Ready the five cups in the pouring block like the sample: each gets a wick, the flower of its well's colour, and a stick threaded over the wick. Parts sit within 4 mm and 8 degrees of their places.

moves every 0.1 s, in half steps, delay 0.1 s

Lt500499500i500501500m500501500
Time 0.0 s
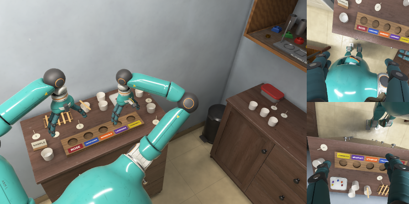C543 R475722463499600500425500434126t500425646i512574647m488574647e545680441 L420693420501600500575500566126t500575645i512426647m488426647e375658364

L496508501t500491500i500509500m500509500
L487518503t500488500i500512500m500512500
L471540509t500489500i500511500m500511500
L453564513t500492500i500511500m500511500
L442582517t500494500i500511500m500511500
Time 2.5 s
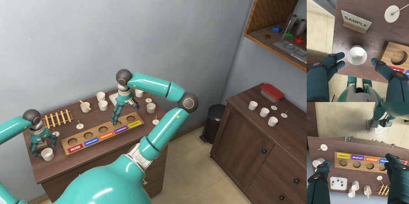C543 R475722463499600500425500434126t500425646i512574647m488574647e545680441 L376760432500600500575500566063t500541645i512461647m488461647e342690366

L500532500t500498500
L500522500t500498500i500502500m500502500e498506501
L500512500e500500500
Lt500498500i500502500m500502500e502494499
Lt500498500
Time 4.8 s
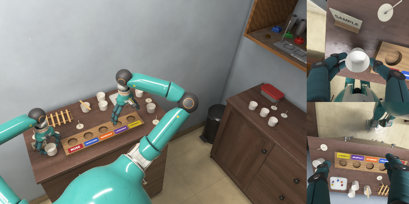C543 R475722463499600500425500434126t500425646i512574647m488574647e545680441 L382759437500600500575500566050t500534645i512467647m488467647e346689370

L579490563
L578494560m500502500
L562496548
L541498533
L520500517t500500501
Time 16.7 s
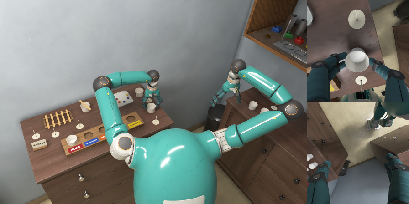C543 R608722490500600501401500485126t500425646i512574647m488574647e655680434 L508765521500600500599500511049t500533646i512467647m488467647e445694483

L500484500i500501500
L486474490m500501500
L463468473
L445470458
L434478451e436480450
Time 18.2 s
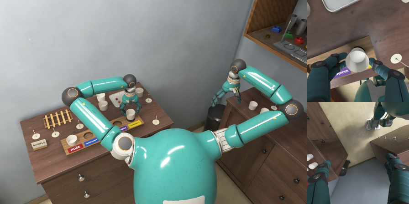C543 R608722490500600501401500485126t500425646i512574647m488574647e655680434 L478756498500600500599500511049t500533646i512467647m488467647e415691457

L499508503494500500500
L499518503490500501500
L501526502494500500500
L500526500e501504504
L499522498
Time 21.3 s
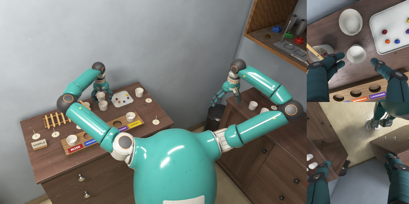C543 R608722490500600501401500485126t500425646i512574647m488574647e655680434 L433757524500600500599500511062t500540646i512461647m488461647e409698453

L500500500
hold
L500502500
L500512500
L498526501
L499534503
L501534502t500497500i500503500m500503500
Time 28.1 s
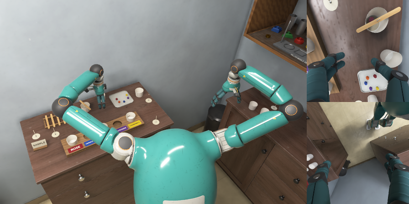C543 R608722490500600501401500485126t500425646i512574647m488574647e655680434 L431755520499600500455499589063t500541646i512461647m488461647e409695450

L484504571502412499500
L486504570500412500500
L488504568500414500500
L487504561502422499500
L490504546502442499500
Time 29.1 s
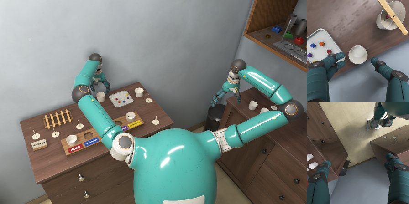C543 R608722490500600501401500485126t500425646i512574647m488574647e655680434 L426757544500600499400500506063t500541646i512461647m488461647e422699470

L497512499
L496526499
L496536499
L500536500t500496500i500503500m500503500
L500528500t500497500i500502500m500502500
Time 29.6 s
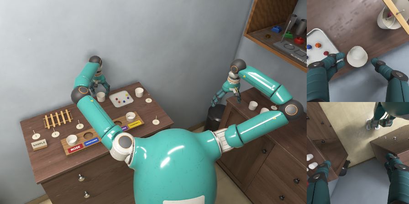C543 R608722490500600501401500485126t500425646i512574647m488574647e655680434 L425762544500600500400500507063t500541646i512461647m488461647e421701469

L500516500t500497500i500503500m500503500
L500508500t500498500
Lt500499500i500501500m500501500
hold
Lt500498500i500501500m500501500
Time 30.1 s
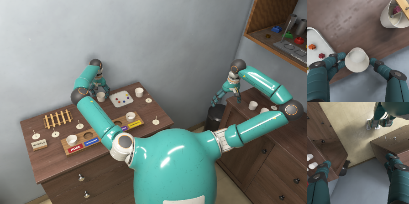C543 R608722490500600501401500485126t500425646i512574647m488574647e655680434 L426766544500600500400500507054t500535646i512464647m488464647e420702470

Lt500497500i500502500m500502500
Lt500499500i500501500m500501500
Lt500497499i500503499m500503499
Lt500498500i500503500m500503500
Lt500497500i500502500m500502500
hold
Lt500497500i500502500m500502500
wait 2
Lm500501500
L499492498i500501500
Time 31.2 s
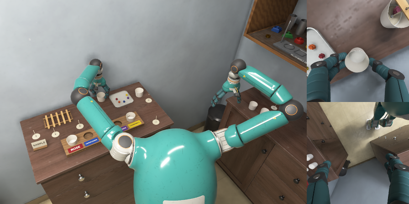C543 R608722490500600501401500485126t500425646i512574647m488574647e655680434 L426765544500600500400500507049t500533646i512467647m488467647e420702470

L499480496t500499500
L499468479500502500500e490474478
L497458448500506500500
L495458419500510500500t500499499
L493470401500512500500
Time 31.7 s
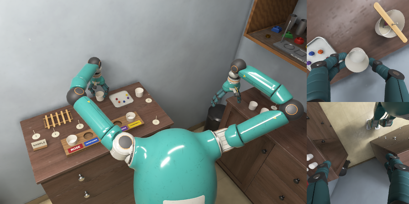C543 R608722490500600501401500485126t500425646i512574647m488574647e655680434 L425757534500600500401500511049t500533646i512467647m488467647e414696460

L491476395500512500500
L492482393500514500500
L494488392500514500500
L494492392497514499500
L492494393497514499500
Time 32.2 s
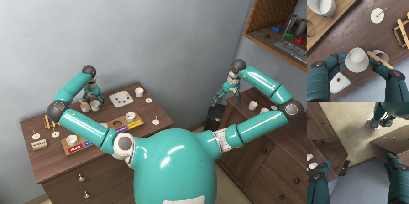C543 R608722490499600501401500485126t500425646i512574647m488574647e655680434 L423753505500600501403499523049t500533645i512467647m488467647e402697433

L492498393498514501500
L494500392498512501500
L494502392497514499500
L493506394497514499500e492548403
L493512401497512499500e498554408
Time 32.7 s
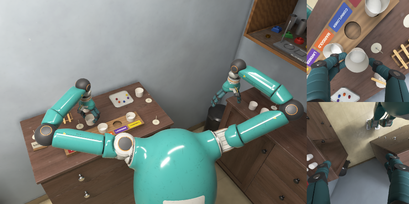C543 R608722490499600501401500485126t500425646i512574647m488574647e655680434 L421753476500600500406499535049t500533645i512467647m488467647e397706406

L496518421500510500500
L496518451500506500500
L498516475
hold
hold
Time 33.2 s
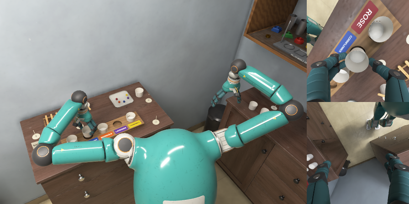C543 R608722490500600501401500485126t500425646i512574647m488574647e655680434 L421756464500600501408500540049t500533645i512467647m488467647e398713394

hold
hold
L498508501501500496500
L497518499504500492500
L497526499
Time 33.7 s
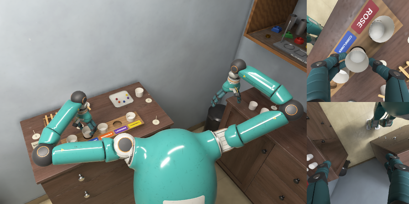C543 R608722490500600501401500485126t500425646i512574647m488574647e655680434 L420758464503600501408502540049t500533645i512467647m488467647e398714392

L500528500
L500522500
L500512500
L500506500m500501500
Lt500501500i500499500m500499500
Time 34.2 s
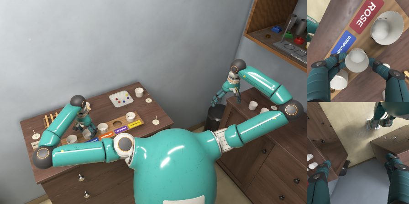C543 R608722490500600501401500485126t500425646i512574647m488574647e655680434 L420763464503600502408502540049t500533645i512467647m488467647e399714391

Lt500503500i500497500m500497500
Lt500504500i500496500m500496500
Lt500505500i500496500m500496500
hold
hold
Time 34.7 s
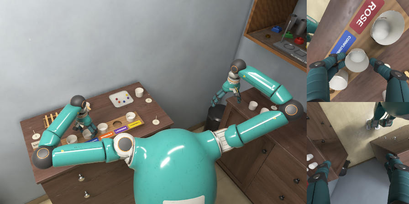C543 R608722490500600501401500485126t500425646i512574647m488574647e655680434 L420763464503600502408502540059t500538645i512462647m488462647e399714391

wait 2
L500486500
L501472504
L518466528
L538468555t500502500i500498500m500498500
L553476575
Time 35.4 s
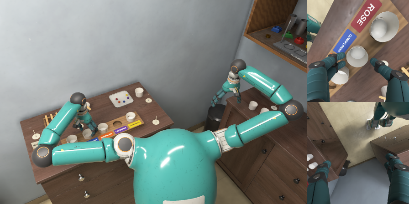C543 R608722490500600501401500485126t500425646i512574647m488574647e655680434 L422758466503600502408502540059t500538645i512462647m488462647e398712394

L559486585
L562494588498502501500
L562498588
L564498588501500502500e528452605
L564498588
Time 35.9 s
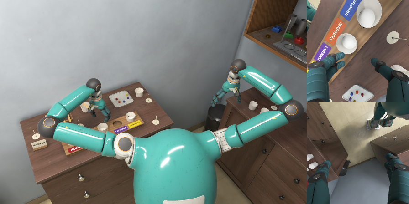C543 R608722490500600501401500485126t500425646i512574647m488574647e655680434 L437755488503600501409502540062t500540645i512461647m488461647e399699423

L562498588
L562502587
L562500587500500500500
L562500588
L562502588
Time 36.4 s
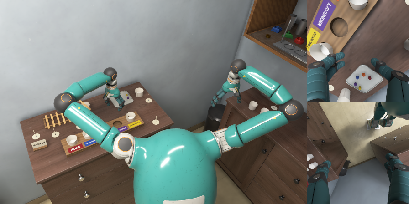C543 R608722490500600501401500485126t500425646i512574647m488574647e655680434 L456755514501600500408501540062t500540645i512461647m488461647e414690455

L562502588
L562504587501500502500e577500581
L562502587e583500575
L562502588
L562504587
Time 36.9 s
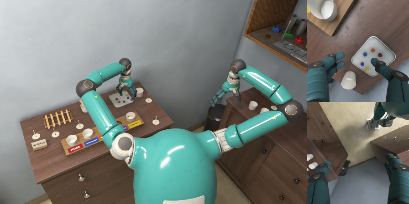C543 R608722490500600501401500485126t500425646i512574647m488574647e655680434 L473755538501600500408501540062t500540645i512461647m488461647e435691476

L559506583501500502500
L555502578
L541502558
L525502536
L508500516
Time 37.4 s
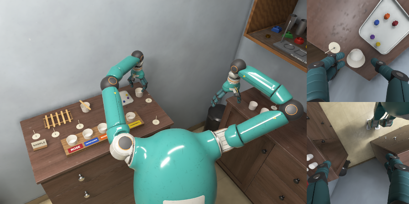C543 R608722490500600501401500485126t500425646i512574647m488574647e655680434 L487757557500600499408500540062t500540645i512461647m488461647e457698489

hold
hold
hold
L502514499
L502528499
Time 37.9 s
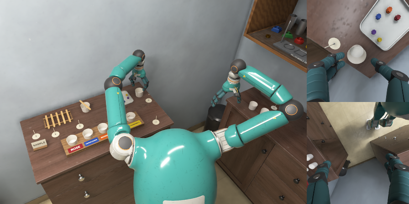C543 R608722490500600501401500485126t500425646i512574647m488574647e655680434 L487757558500600500408500540062t500540645i512461647m488461647e457699489

L500536500
L500532500t500497500i500503500m500503500
L499526498i500502500m500502500
L500516500i500503500m500503500
L500508500t500498500
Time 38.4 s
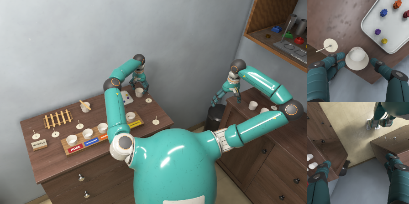C543 R608722490500600501401500485126t500425646i512574647m488574647e655680434 L487765558500600500408500540058t500538645i512462647m488462647e456702490

Lt500500501i500501500m500501500
Li500501500
Lt500496500i500504500m500504500
Lt500497500i500502500m500502500
Lt500497500i500503500m500503500
Lt500497500
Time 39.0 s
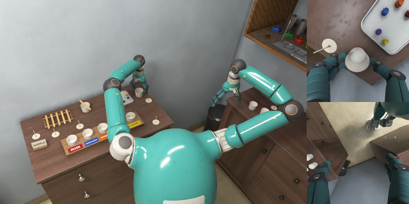C543 R608722490500600501401500485126t500425646i512574647m488574647e655680434 L487765558500600500408500540051t500534646i512466647m488466647e456702490

Lt500497499i500503499m500502499
Lm500502499
Li500503500m500502500
hold
Lt500498500
L500498500
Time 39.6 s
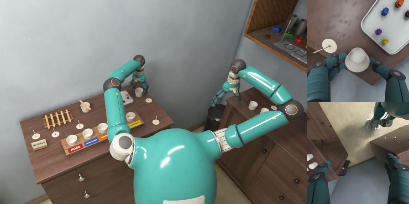C543 R608722490500600501401500485126t500425646i512574647m488574647e655680434 L487765558500600500408500540049t500533645i512467647m488468647e456702490

L499488498
L497476491t500499500i500501500
L486466465
L473464435m500500499
L464466415
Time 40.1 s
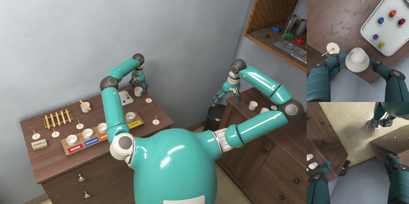C543 R608722490500600501401500485126t500425646i512574647m488574647e655680434 L485760553500600500408499540048t500533645i512467647m488468647e452698488

L462472407m500499500
L461478406m500500501
L461482406e428470432
L460484404e433476430
L460486404e435484427
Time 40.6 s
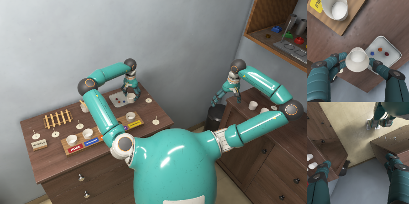C543 R608722490499600501401500485126t500425646i512574647m488574647e655680434 L474753526500600501408499540049t500533645i512467647m488467647e427687467

L460490404
L460490404
L460498404
L461500406
L462510409
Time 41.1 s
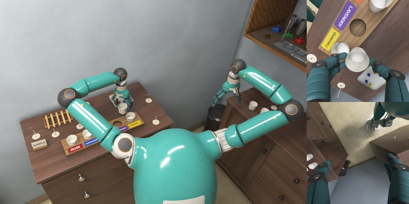C543 R608722490499600501401500485126t500425646i512574647m488574647e655680434 L465751502500600501408500540049t500533645i512467647m488467647e413687451

L466520419
L477524445
L488524472
L497516492
hold
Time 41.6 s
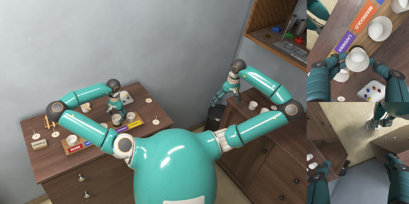C543 R608722490500600501401500485126t500425646i512574647m488574647e655680434 L458756487500600500408500540049t500533645i512467647m488467647e404692435

hold
hold
L501508496506500498500
L502518493511500494500
L501524496
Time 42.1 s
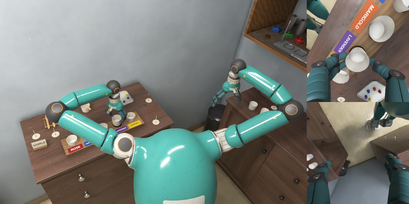C543 R608722490500600501401500485126t500425646i512574647m488574647e655680434 L459758486502600504408500540049t500533645i512467647m488467647e403694433

L499526498504500499500
L500522500
L500514500
hold
L500502500
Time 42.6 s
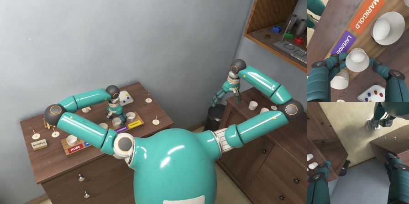C543 R608722490500600501401500485126t500425646i512574647m488574647e655680434 L458763486502600505408500540049t500533645i512467647m488467647e402695433

hold
hold
Lt500502501i500498500m500498500
Lt500512503i500492501m500488502
Lt500527504i500476503m500474503
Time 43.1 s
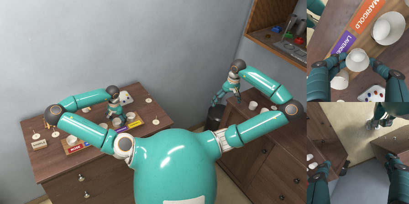C543 R608722490500600501401500485126t500425646i512574647m488574647e655680434 L458763486502600505408500540055t500537647i512465647m488464648e402695433

Lt500535500i500464500m500469500
Li500473498m500472497
Lt500514497
Lt500507498i500492498m500491498
Lt500506498i500494499m500496499
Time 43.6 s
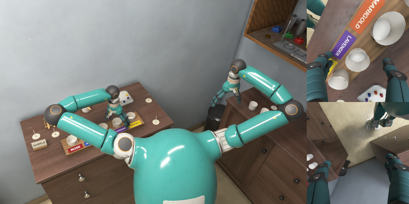C543 R608722490500600501401500485126t500425646i512574647m488574647e655680434 L458763486502600505408500540126t500572647i512430647m488428647e402695433

hold
L500494500t500502499
L500486500t500499500
L499476504500504500500t500499500
L499468511500510500500
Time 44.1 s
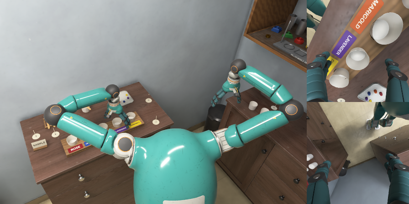C543 R608722490500600501401500485126t500425646i512574647m488574647e655680434 L458760486502600505409500541126t500575646i512426646m488426646e402695432

L502468518498516501500t500492500i500509500m500509500e510484511
L502478525498520501500t500488500i500512500m500512500e512482515
L501490527500524500500t500489500i500511500m500511500
L499494528500526500500t500492500i500511500m500511500
L499496528498526501500t500493500i500511500m500511500
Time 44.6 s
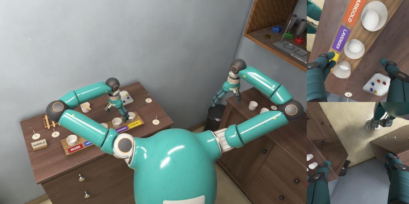C543 R608722490500600501401500485126t500425646i512574647m488574647e655680434 L459755493503600504418500558104t500562646i512440647m488440647e405692436

L501498527498524501500t500494500i500511500m500511500
L502498529501524502500t500494500i500511500m500511500
L502498529501526502500t500494499i500511496m500511495
L501500527500526500500t500493499i500511492m500512491
L501500527500524500500t500492499i500513485m500513485
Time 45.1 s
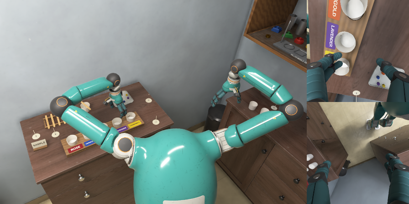C543 R608722490500600501401500485126t500425646i512574647m488574647e655680434 L459754500503600502434500575075t500551646i512459643m488460642e407691443

L499500528500524500500t500491496i500512487m500512488
L500500530501526502500t500490493i500511492m500510493
L502502529501526502500t500490490i500510498m500510498
L501502527500524500500t500488488i500512500m500512500
L501502527500524500500t500490491i500511500m500511500
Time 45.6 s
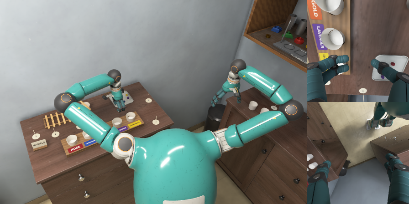C543 R608722490500600501401500485126t500425646i512574647m488574647e655680434 L459755507503600502451500587044t500537637i512475631m488476631e409691448

L501502527501526502500t500492495i500506500m500505500
L501504527499526503500t500494499i500504500m500503500
L500504530498524501500t500495500e517496524
L500504530500524500500t500492500
L501504527503526501500t500493500
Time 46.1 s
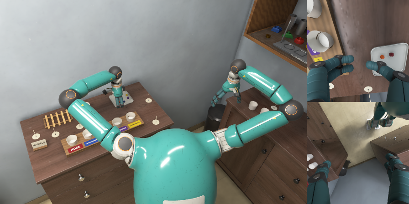C543 R608722490500600501401500485126t500425646i512574647m488574647e655680434 L459756515502600500475500597022t500524630i512484631m488484631e414691455

L501506527501526502500t500494500
L501506527501524502500t500500499i500501499m500501499
L499506528500524500500t500500499m500502499
L502506529500526500500t500499500m500501500
L502508529501526502500t500498500m500501500
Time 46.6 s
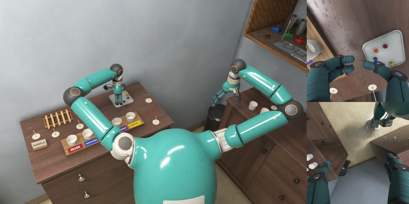C543 R608722490500600501401500485126t500425646i512574647m488574647e655680434 L459757522502600500496500600017t500520629i512485630m488485630e416693459

L502510529501524502500
L501510527500524500500t500498500i500499500m500499500
L501510527500524500500
L499512528501524502500
L502514529503526501500
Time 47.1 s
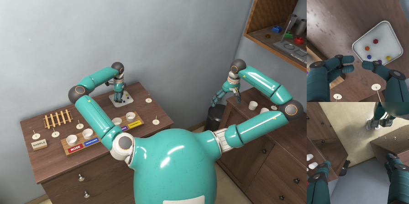C543 R608722490500600501401500485126t500425646i512574647m488574647e655680434 L459760530501600500522500598015t500517629i512484630m488484631e420696467

L501518527502526499500
L500524525500524500500
L501526521501518502500
L500524513501510502500
L500516506500504500500
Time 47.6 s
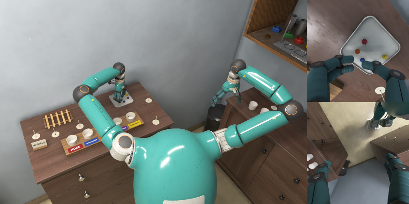C543 R608722490500600501401500485126t500425646i512574647m488574647e655680434 L460766536500600500539500592015t500517629i512484630m488484631e423699471

hold
L500502500
hold
hold
L486512503
L477524506
